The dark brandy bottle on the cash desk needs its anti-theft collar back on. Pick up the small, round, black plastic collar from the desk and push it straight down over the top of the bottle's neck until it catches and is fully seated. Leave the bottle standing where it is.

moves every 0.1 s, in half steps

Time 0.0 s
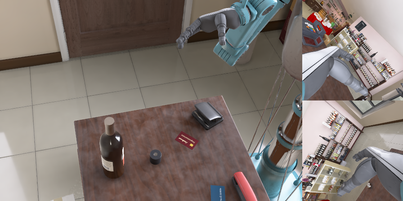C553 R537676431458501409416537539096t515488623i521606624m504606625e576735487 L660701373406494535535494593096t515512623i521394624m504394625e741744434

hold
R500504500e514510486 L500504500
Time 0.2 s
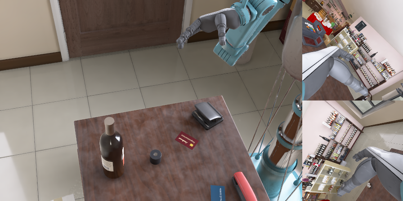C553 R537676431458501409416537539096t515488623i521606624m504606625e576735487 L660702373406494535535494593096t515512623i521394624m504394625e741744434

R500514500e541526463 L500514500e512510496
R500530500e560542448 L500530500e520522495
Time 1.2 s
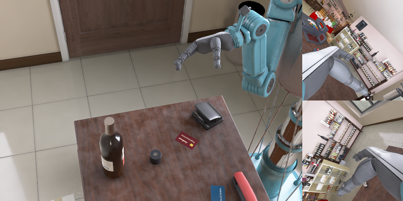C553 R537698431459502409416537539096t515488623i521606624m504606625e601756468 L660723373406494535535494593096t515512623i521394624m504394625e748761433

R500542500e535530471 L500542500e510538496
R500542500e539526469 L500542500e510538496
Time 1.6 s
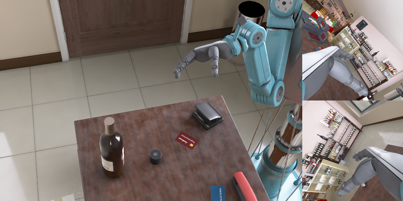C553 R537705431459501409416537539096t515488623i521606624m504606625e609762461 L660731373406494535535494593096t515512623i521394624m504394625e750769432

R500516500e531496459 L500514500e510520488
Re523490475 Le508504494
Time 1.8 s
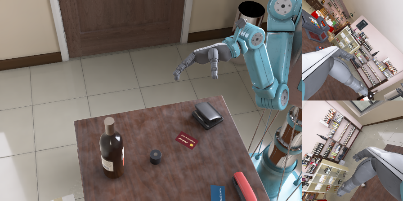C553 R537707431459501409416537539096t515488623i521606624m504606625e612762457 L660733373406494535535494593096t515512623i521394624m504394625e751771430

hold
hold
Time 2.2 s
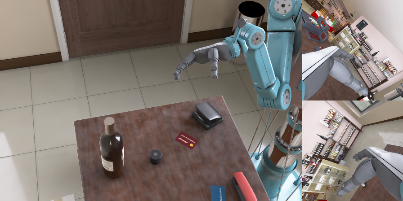C553 R537707431458501409416537539096t515488623i521606624m504606625e614761456 L660733373406494535535494593096t515512623i521394624m504394625e751771430

R484542504508502500500t500506501i500494501m500493500e479542549
R476564507510502500500t500511501i500491501m500488500e470562581
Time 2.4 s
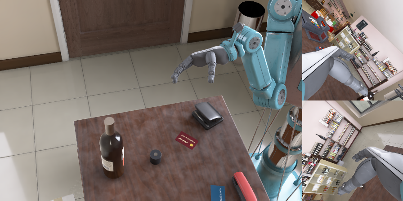C553 R535713431458505410416536541095t515492624i521601625m504602625e612765460 L660733373406494535535494593096t515512623i521394624m504394625e751771430

R472580509514502502500t500508501m500489500e465570607
R472594513516502502500t500506500i500495500m500495500e466568627
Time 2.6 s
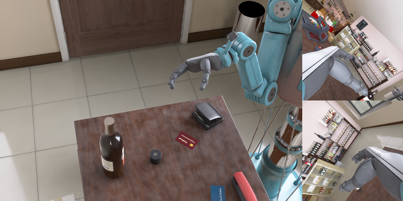C553 R532720432457508410416534543084t515497624i521597625m504596625e608772471 L660733373406494535535494593096t515512623i521394624m504394625e751771430

R474602513518502501500t500504500e470556637
R476606515518502501500t500514501i500491501m500496500e474538639
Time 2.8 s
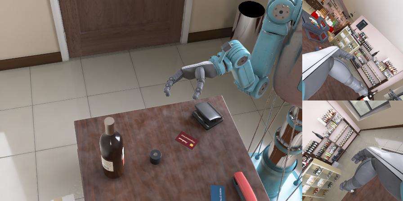C553 R529734434456515412417529547079t515501624i521594625m504594625e605779486 L660733373406494535535494593096t515512623i521394624m504394625e751771430

R477606517518502501500t500504500i500498500m500499500e476522635
R479606517518502501500t500498500m500499500e476510629
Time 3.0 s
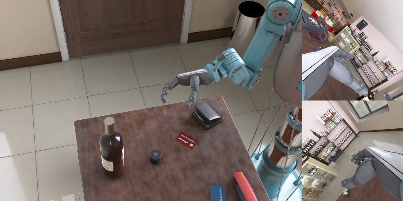C553 R526745436455521413417526549070t515506625i521591626m504592625e603781500 L660733373406494535535494593096t515512623i521394624m504394625e751771430

R483606518520502501500e477498615
R485608520520502501500e498496586
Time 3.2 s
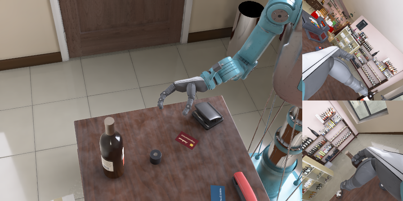C553 R525754437455525415417523551075t515502625i521592625m504593625e600781513 L660733373406494535535494593096t515512623i521394624m504394625e751771430

R487608520518502501500e516498560
R491608520518502501500e515496550
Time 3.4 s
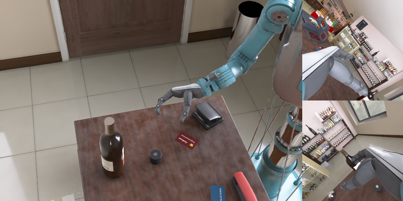C553 R524766439454531417417519553076t515501625i521593625m504593625e602781520 L660733373406494535535494593096t515512623i521394624m504394625e751771430

R493608522518502499500e507494546
R493606524518502499500e511496532 L500500500
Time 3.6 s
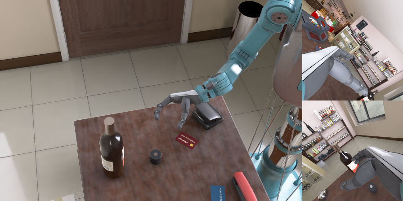C553 R523780443453538420418515555077t515501625i521593625m504593625e602780525 L660733373406494535535494593096t515512623i521394624m504394625e751771430

R495606524520504499500e519500519
R499608522520504499500e518500511
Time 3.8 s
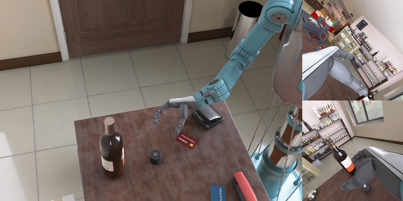C553 R522792445452543424419511557077t515501625i521593625m504593625e604780527 L660733373406494535535494593096t515512623i521394624m504394625e751771430

R501608522518502499500e506498514
R501608524518502499500e498496512
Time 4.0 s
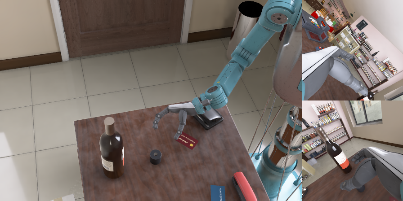C553 R522804448452549427419508558077t515501625i521593625m504593625e605780528 L660733373406494535535494593096t515512623i521394624m504394625e751771430

R501604526518502499500e502500502
R503594524518502499500e508504492
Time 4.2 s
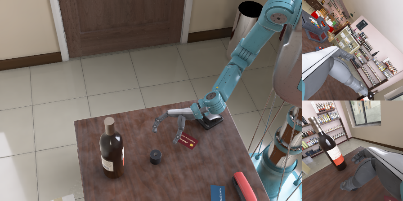C553 R522812450452552430419505559077t515501625i521593625m504593625e605780529 L660733373406494535535494593096t515512623i521394624m504394625e751771430

R505582520514502498500e508504488
R504562514510502498500e506504488
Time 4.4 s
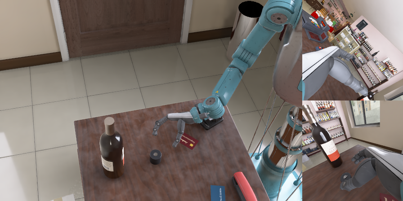C553 R523821452452556433420502560077t515501625i521593625m504593625e606780528 L660733373406494535535494593096t515512623i521394624m504394625e751771430

R502544510508502498500e502502490
R502522506
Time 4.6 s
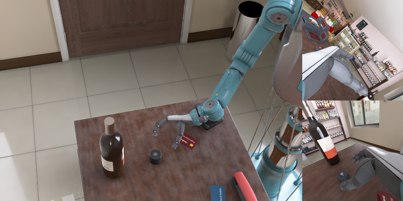C553 R523827454451559435420500560077t515501625i521593625m504593625e607781527 L660733373406494535535494593096t515512623i521394624m504394625e751771430

R502506502502500500500
R500500500
hold
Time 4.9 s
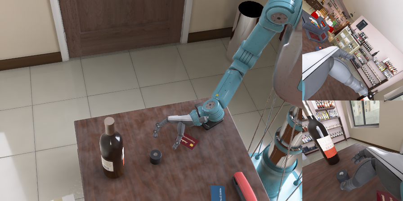C553 R523827454451559435420500560077t515501625i521593625m504593625e607781526 L660733373406494535535494593096t515512623i521394624m504394625e751771430

hold
hold
R490512492t500504500i500495500m500495500
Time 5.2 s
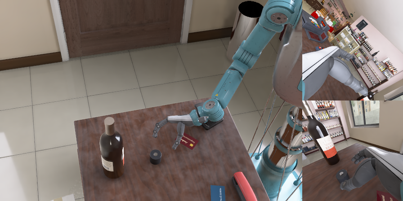C553 R523827454451559435420500560077t515501625i521593625m504593625e607781526 L660733373406494535535494593096t515512623i521394624m504394625e751771430

R480528483
R471538477i500495500m500495500
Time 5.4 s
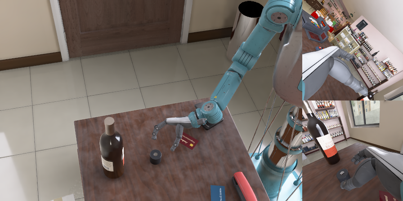C553 R522829453451559435420500560072t515503625i521590625m504590625e605781523 L660733373406494535535494593096t515512623i521394624m504394625e751771430

R469542473t500504500i500495500m500495500
R473538475i500495500m500495500
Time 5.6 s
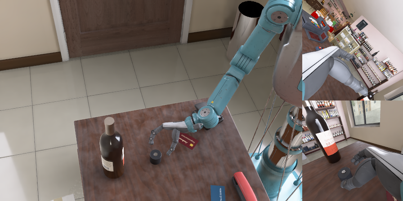C553 R519833450451559435420500560068t515505625i521587625m504587625e603781518 L660733373406494535535494593096t515512623i521394624m504394625e751771430

R479532477t500504500i500495500m500495500
R484524484t500503500i500495500m500495500
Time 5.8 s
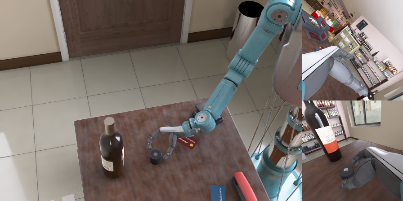C553 R516838447451559435420500560061t515507625i521583625m504583625e600781513 L660733373406494535535494593096t515512623i521394624m504394625e751771430

R490516488t500504500i500495500m500495500
R496510494t500504500i500495500m500495500
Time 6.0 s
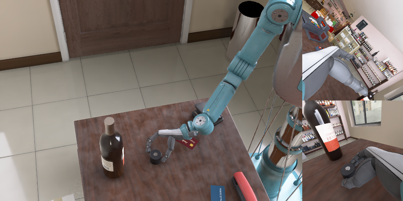C553 R514840445451559435420500560056t515509625i521580625m504580625e599781511 L660733373406494535535494593096t515512623i521394624m504394625e751771430

Rt500504500i500495500m500495500
R500500500t500504500i500495500m500495500
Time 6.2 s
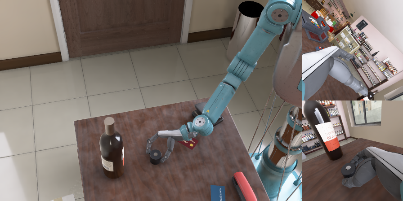C553 R514840445451559435420500560052t515511625i521578625m504578625e599781510 L660733373406494535535494593096t515512623i521394624m504394625e751771430

Rt500504500i500495500m500495500
Rt500504500i500495500m500495500
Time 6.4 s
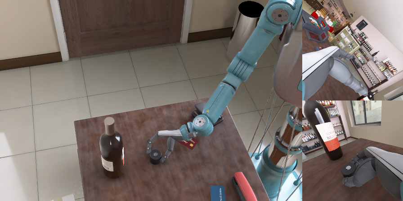C553 R514840445451559435420500560045t515514625i521574625m504574625e599781510 L660733373406494535535494593096t515512623i521394624m504394625e751771430

Rt500505500i500495500m500495500
Rt500500499i500499500m500495500
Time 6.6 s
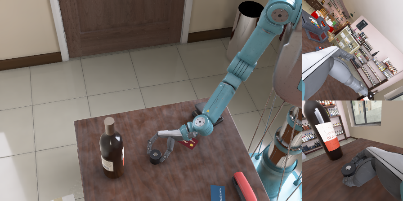C553 R514840445451559435420500560041t515515625i521572626m504571625e599781510 L660733373406494535535494593096t515512623i521394624m504394625e751771430

Rt500501500i500499500m500499500
Rt500506499i500497499
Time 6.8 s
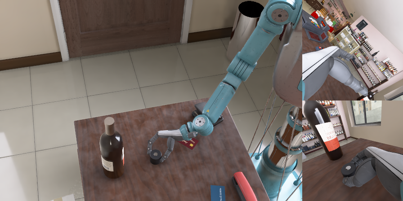C553 R514840445451559435420500560041t515514624i521572626m504570626e599781510 L660733373406494535535494593096t515512623i521394624m504394625e751771430

hold
R500496500m500499499
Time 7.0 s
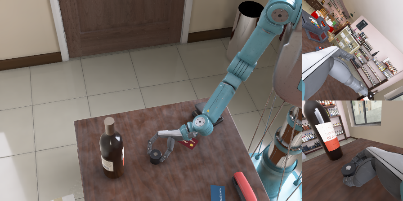C553 R514840445451559435420500560040t515516624i521571625m504571626e599781510 L660733373406494535535494593096t515512623i521394624m504394625e751771430

R500480500i500496500m500498499
R500458500
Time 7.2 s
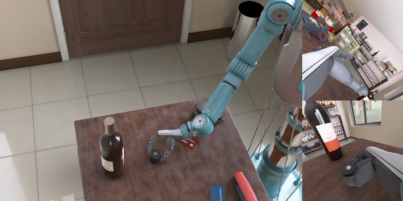C553 R514839445452559435420500560040t515516624i521572625m504571625e599781511 L660733373406494535535494593096t515512623i521394624m504394625e751771430

R496430500e501498534
R494410500500498500500e493496542
